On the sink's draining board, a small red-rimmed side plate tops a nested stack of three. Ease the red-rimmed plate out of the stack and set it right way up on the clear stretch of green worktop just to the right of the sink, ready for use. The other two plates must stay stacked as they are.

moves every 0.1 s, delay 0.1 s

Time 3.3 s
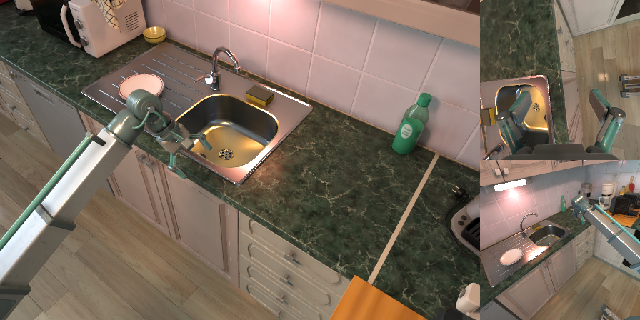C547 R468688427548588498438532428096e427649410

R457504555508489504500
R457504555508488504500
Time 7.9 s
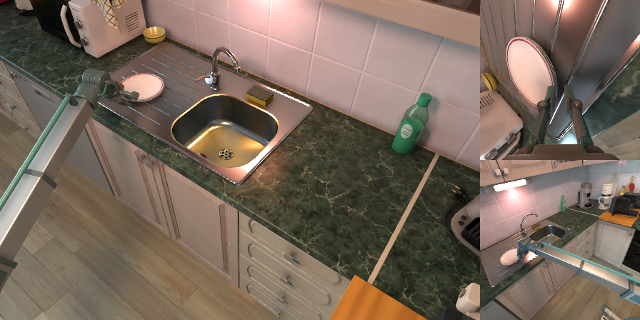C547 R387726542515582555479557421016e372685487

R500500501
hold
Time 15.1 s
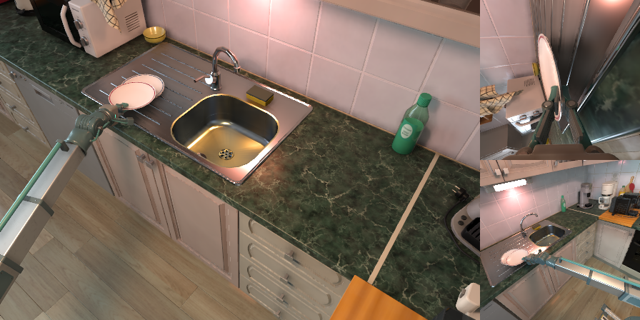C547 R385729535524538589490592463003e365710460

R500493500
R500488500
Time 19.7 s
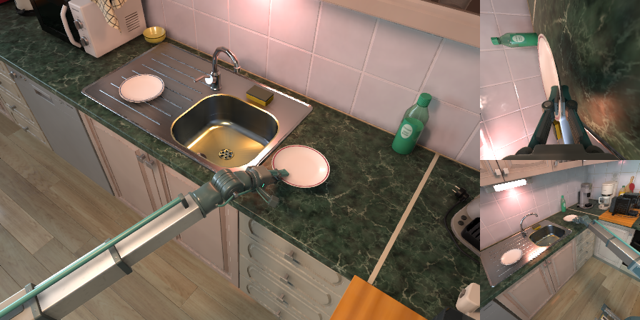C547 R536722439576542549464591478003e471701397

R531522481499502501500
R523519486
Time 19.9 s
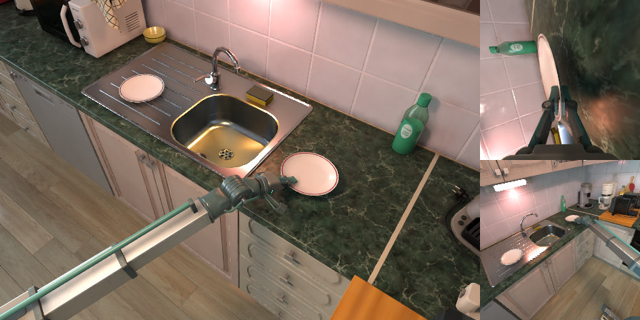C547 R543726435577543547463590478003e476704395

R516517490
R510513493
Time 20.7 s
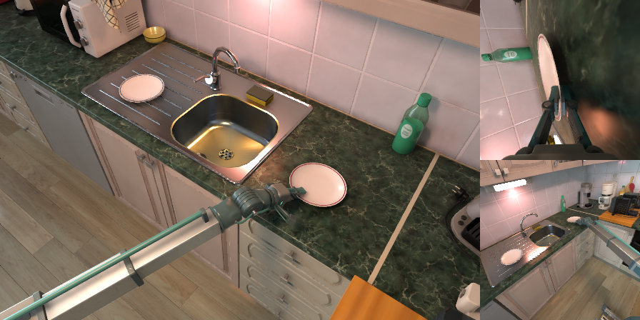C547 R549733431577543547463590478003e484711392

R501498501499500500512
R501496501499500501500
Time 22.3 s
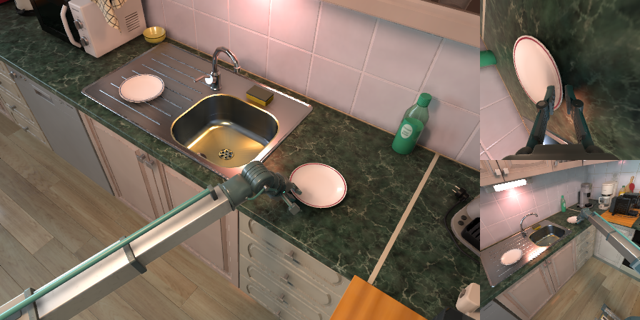C547 R542730427554578532433563460018e491691397

R480461488497500504540
R480455488498500504540
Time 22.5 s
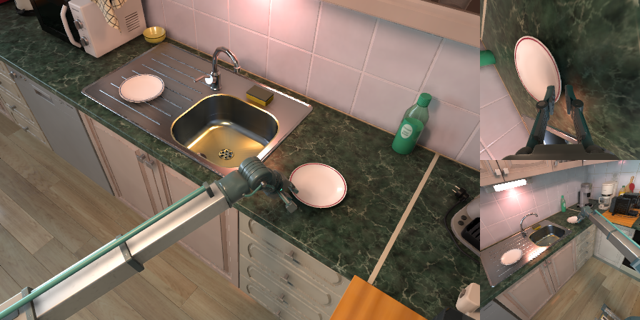C547 R539724425552580531431560459018e489686395

R480452488498500503540
R481453488499500502540
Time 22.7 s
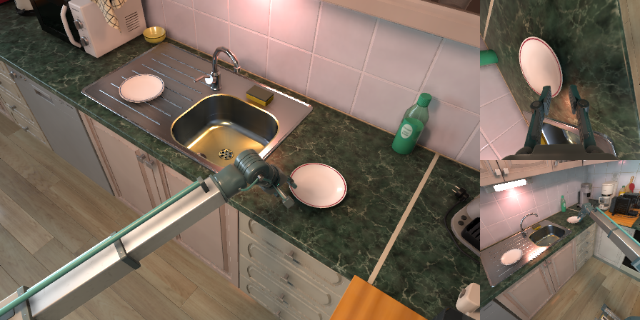C547 R535717423550581530430558458038e487679394

R484459490500500501540
R488469493500500500537
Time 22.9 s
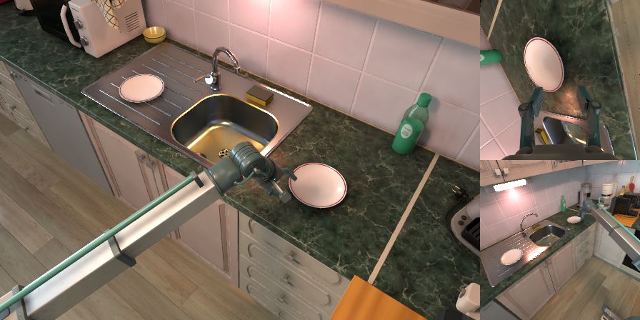C547 R532709421549582530430557458066e484671393

R493482496
hold
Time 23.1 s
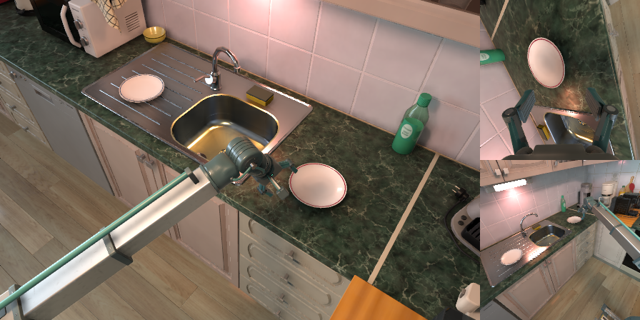C547 R530704420549582530430557458093e482666391

hold
hold
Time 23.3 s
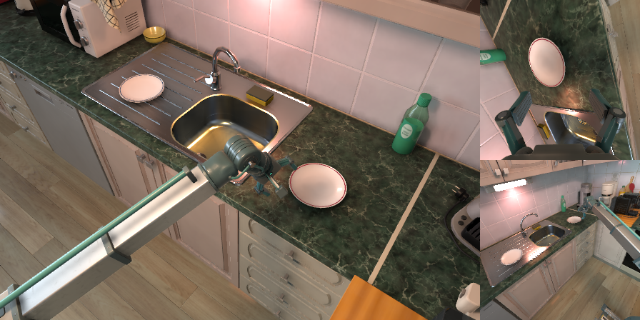C547 R530702420549582530430557458096e481664391

hold
hold
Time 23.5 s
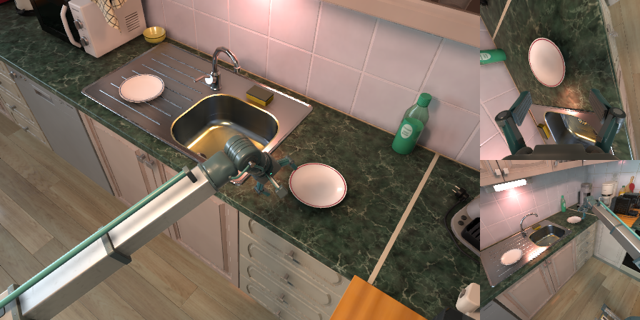C547 R530702420549582530430557458096e481664391

hold
hold
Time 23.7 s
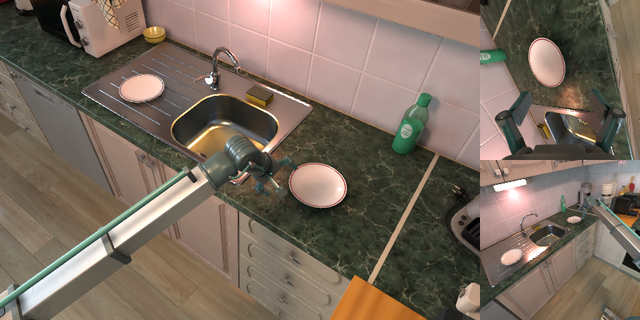C547 R530702420549582530430557458096e481664391

hold
hold
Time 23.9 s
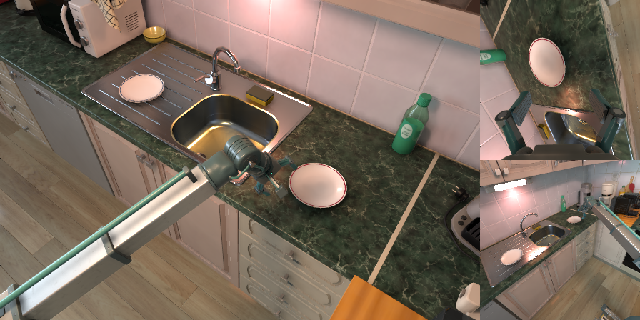C547 R530702420549582530430557458096e481664391

hold
hold
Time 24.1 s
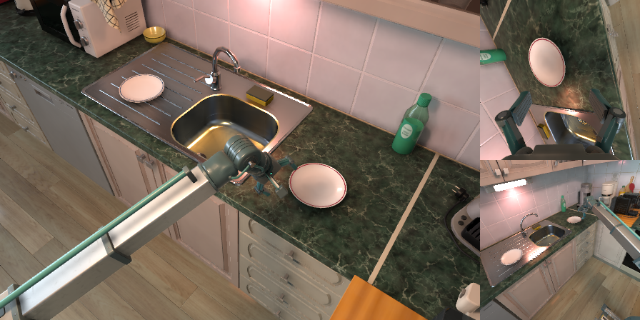C547 R530702420549582530430557458096e481664391

hold
hold
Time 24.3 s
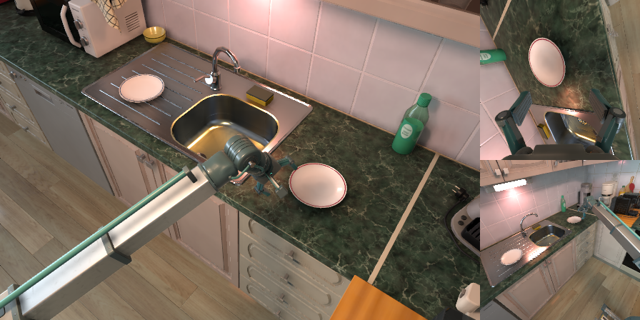C547 R530702420549582530430557458096e481664391

hold
hold
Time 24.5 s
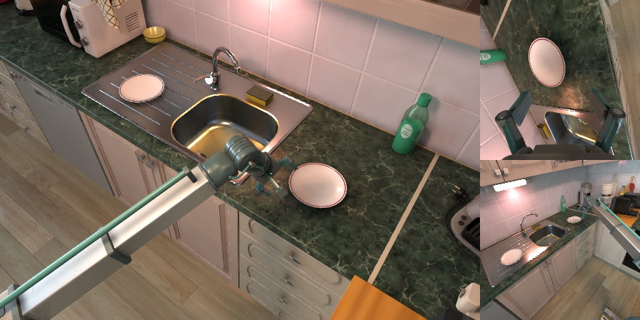C547 R530702420549582530430557458096e481664391

done
